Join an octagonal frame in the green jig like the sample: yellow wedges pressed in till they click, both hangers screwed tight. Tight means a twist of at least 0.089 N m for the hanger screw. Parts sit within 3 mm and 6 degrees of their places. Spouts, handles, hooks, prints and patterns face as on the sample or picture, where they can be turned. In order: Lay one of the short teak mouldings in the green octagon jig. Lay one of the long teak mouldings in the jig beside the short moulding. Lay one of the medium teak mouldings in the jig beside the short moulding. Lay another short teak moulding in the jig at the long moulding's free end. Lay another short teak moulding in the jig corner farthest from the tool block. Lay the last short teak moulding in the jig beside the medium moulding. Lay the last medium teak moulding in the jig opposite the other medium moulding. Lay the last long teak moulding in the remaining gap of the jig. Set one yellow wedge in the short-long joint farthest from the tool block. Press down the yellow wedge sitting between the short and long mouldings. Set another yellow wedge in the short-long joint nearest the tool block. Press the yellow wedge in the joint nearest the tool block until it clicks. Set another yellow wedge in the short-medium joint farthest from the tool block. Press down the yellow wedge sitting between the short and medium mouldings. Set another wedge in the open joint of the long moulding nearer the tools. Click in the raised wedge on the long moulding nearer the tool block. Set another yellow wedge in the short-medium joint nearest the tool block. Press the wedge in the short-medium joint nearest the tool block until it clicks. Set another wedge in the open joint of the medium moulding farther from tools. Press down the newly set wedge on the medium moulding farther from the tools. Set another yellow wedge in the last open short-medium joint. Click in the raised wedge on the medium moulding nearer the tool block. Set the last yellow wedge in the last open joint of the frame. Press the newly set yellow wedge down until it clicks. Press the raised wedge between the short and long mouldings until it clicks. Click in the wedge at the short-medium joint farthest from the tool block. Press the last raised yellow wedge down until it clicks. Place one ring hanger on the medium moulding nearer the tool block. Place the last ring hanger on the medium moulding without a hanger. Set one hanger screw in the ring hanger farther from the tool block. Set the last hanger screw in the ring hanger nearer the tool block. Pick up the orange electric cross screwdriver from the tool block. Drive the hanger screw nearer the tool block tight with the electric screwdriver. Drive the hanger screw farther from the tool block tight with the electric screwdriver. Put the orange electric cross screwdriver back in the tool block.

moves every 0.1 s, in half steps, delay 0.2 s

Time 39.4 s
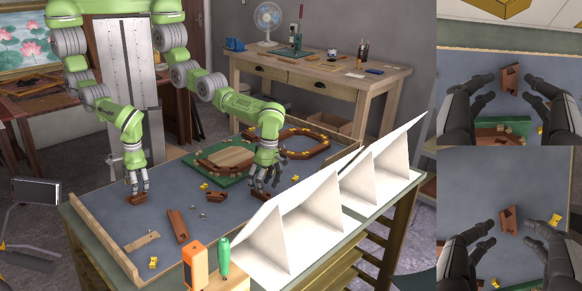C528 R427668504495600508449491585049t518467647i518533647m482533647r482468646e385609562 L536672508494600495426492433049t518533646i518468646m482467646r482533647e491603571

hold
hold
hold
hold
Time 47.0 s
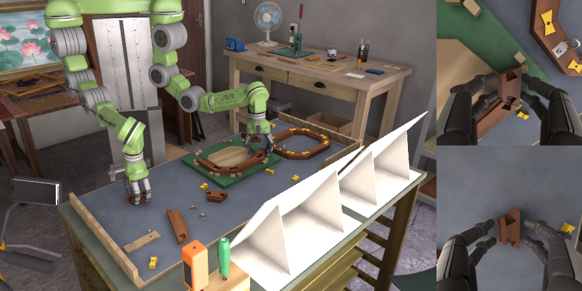C528 R427678504494600508445491583049t518467647i518533647m482533647r482468646e385612562 L540675572508600499599492489040t518528647i518472647m482473647r482528646e470630611

Li500496500m500495500r500503500
Rt500503500i500497500m500497500r500502500 Li500497500m500496500r500500501
R497500503499498498500t500505500i500495500m500491500r500505500 Li500497500r500499500
R496502501t500505500i500495500m500495500
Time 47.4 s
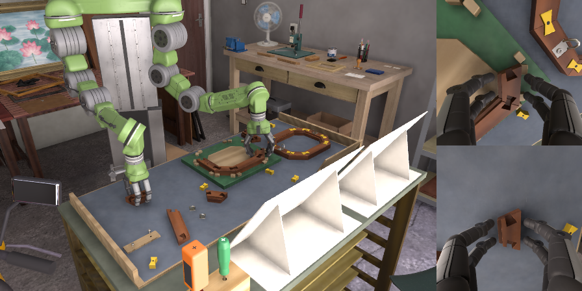C528 R427679504495600508445491583049t518467647i518533647m482533647r482468646e385612562 L540675572508600499599492489050t518533647i518467646m482466646r482535646e470630611

R496502501t500505500i500495500m500495500r500504500 Lr500499500
Rt500505500i500494500m500495500r500504500 Lm500499500
Rr500504500
Rt500501500i500498500m500499500r500501500
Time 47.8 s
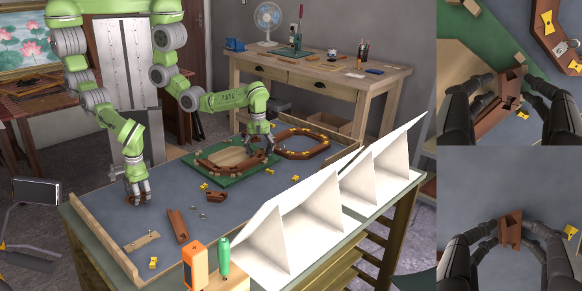C528 R427679504495600507444491582039t518473647i518528647m482527647r482472646e384613562 L540675572508600499599492489051t518533647i518465646m482465646r482533647e470630611

Rt500506498i500491497m500491497r500508498 L498498501i500500501m500500501
R499492502t500511496i500483494m500484494r500516495 L498490501
R499480502t500515495i500478493m500479493r500521494 L498478501m500501501
R498460501i500480493 L499458502i500502500m500502500
R497446503i500481494m500481494r500520494 L499446502
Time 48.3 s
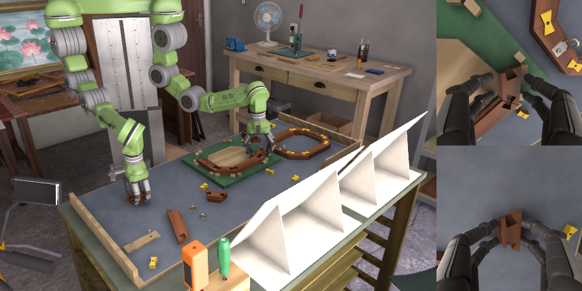C528 R427678504495600507444491582035t518474646i518525646m482525646r482474646e384613562 L540674572508600499599492489052t518533647i518465647m482465647r482533647e470629611

R497438503 L497450503
R497440503 L496466501
R499452502500500500500 L498482501
R498468501
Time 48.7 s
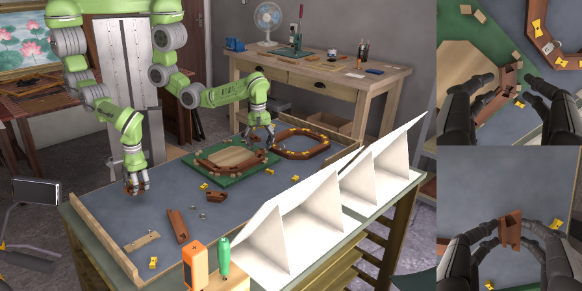C528 R427668505495600507444492582034t518475646i518525646m482525646r482474646e384609563 L540665572508600499599492489050t518533647i518466647m482467647r482533647e471626611

hold
R498494501
L497498503
hold
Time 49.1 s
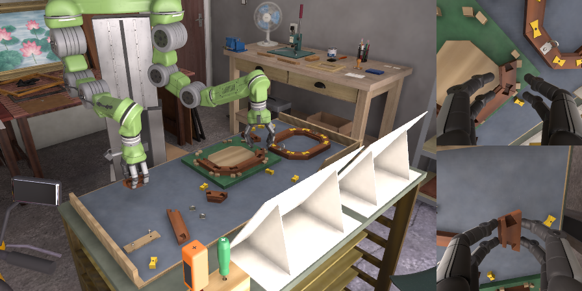C528 R427662504495600507444492583034t518475646i518525646m482525646r482474646e384606562 L540663572508600499599492489050t518533647i518466647m482467647r482533647e472624610

hold
B500499504
B500498511
B500496521
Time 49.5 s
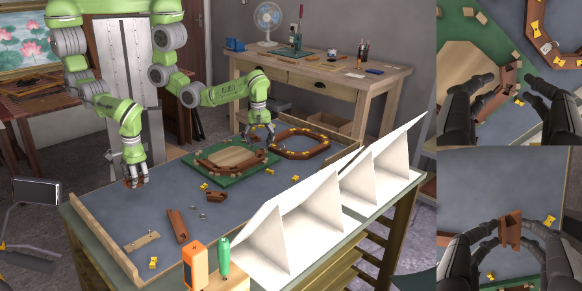C528 R427662504495600507444491583034t518475646i518525646m482525646r482474646e384605562 L540663572508600499599492489050t518533647i518467647m482467647r482533647e471624611

B500495530
B500493538
B499492546
B499491553
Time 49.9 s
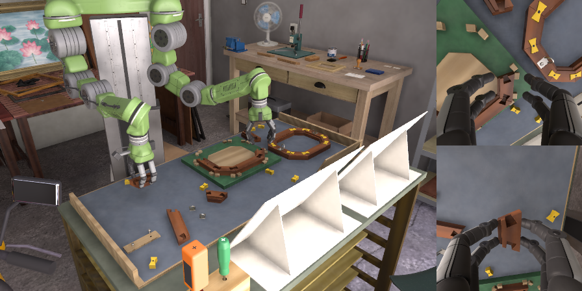C528 R434662506495600507439491579034t518475646i518525646m482525646r482474646e387605562 L542663581508600500600492495050t518533647i518467647m482467647r482533647e471624614

B500490560
B500488566
B500487572
B500487577
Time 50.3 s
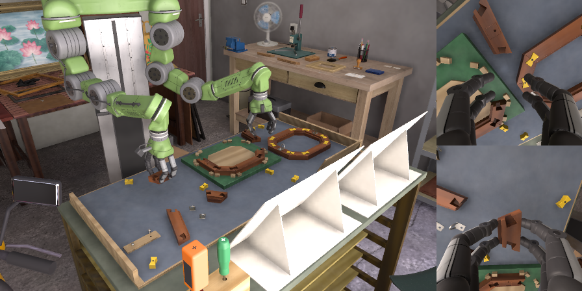C528 R450662513494600506427491568034t518475646i518525646m482525646r482474646e394605561 L545663604508600501599492511050t518533647i518467647m482467647r482533647e470624625

B500486581
B500485584
B500485586
B500485588
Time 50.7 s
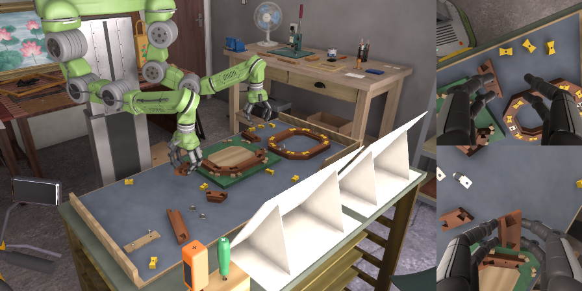C528 R470662527493600504414491551034t518475646i518525646m482525646r482474646e405605561 L543663636507600503594492533050t518533647i518467647m482467647r482533647e466624640

B500485588
B500485588
B500485586
B500485583
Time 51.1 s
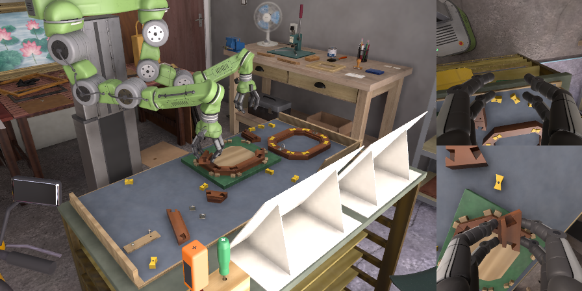C528 R489662547492600502404491528034t518475646i518525646m482525646r482474646e418605564 L532663672506600504583492555050t518533647i518467647m482467647r482533647e456624656

B500486580
B500487576
B500488572
B500488566
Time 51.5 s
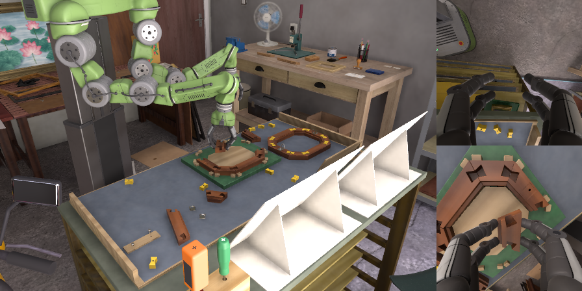C528 R501662570491600500400491505034t518475646i518525646m482525646r482474646e428605570 L514663701505600506568492573050t518533647i518467647m482467647r482533647e444624668

B500489560
B499491553
B499492546
B500494538
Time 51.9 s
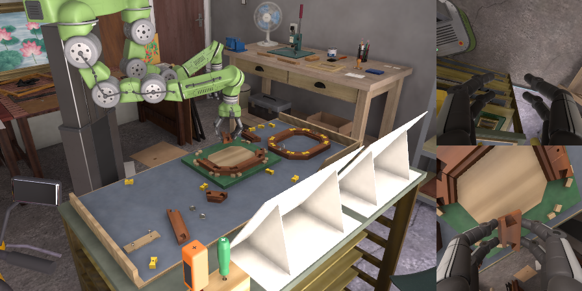C528 R507662590491600499401491486034t518475646i518525646m482525646r482474646e436605576 L496663721504600506554492584050t518533647i518467647m482467647r482533647e433624676

B500495529
B500497520
B500498511
hold
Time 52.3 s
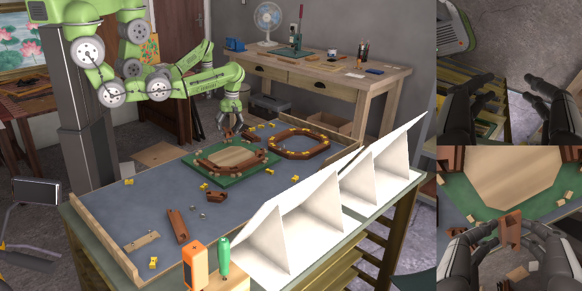C528 R509662601492600498403491476034t518475646i518525646m482525646r482474646e439605581 L484663730504600507545492589050t518533647i518467647m482467647r482533647e425624679

hold
hold
hold
R498496499500508500500
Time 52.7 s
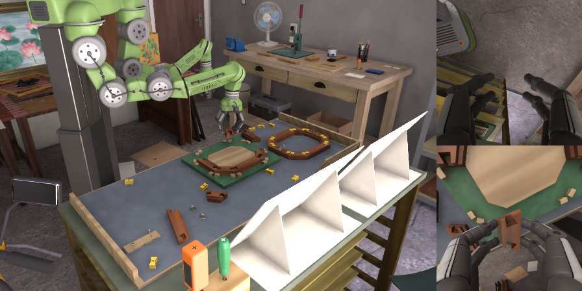C528 R509662602492600498404491475034t518475646i518525646m482525646r482474646e440605582 L483663731503600507544492590050t518533647i518467647m482467647r482533647e424624680

R499494498499520498500
R503496495499540496500
R506498492499558496500
R508498492499580496500m500482495r500520493
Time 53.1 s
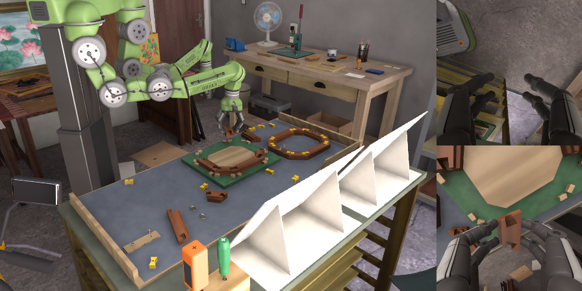C528 R509662602492600498402492484034t518475646i518525646m482525646r482474646e440606582 L483663731503600507544492590050t518533647i518467647m482467647r482533647e424624680

R512498492499596496500
R512498491501608498500
R512498491501614498500
R512498491501614498500
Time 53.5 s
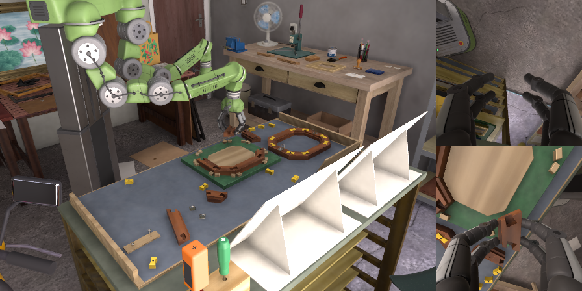C528 R512662601495600501409495542034t518475646i518525646m482525646r482474646e441609580 L483663731503600507544492590050t518533647i518467647m482467647r482533647e424624680

R512498492504612499500
R512498491504600501500
R510502491504584501500
R507512494502562501500
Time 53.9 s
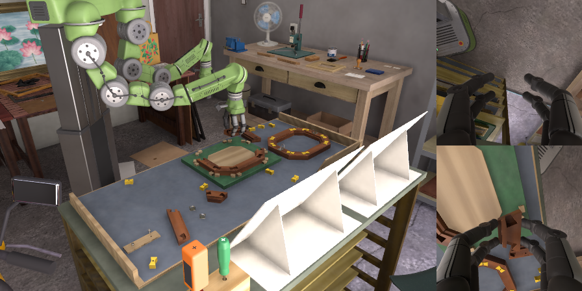C528 R515662600499600506466494594034t518475646i518525646m482525646r482474646e442614579 L483663731503600507544492590050t518533647i518467647m482467647r482533647e424624680

R503522495502544501500
R499524498502524499500
R498520499502510499500
R498510499
